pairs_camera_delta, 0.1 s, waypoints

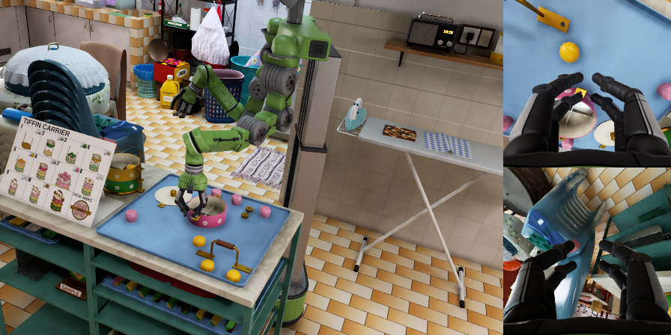R -375 -280 2217, -61 66 44, 36 72 -59, 35, tips 18 -26 147, 18 25 146, -18 25 146, -18 -26 146. L -206 147 1507, -12 91 41, -99 -12 -2, 12, tips 19 14 146, 18 -14 146, -18 -14 147, -18 14 146. Base. Camera 1761, 11 -88 -46

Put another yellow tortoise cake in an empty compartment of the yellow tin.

R: position x=+1 y=+0 z=+0 grip=+1 thumb thumb_x=+0 thumb_y=+0 thumb_z=+0 index index_x=+0 index_y=+0 index_z=+0 middle middle_x=+0 middle_y=+0 middle_z=+0 ring ring_x=+0 ring_y=+0 ring_z=+0 | L: position x=+1 y=+1 z=+0 rotation rx=-0.2 ry=-0.2 rz=+0.0 grip=+5 thumb thumb_x=+0 thumb_y=+3 thumb_z=+0 index index_x=+0 index_y=-4 index_z=+0 middle middle_x=+0 middle_y=-4 middle_z=+0 ring ring_x=+0 ring_y=+4 ring_z=+0 | base forward=+0 left=+0 turn_left=+0.0
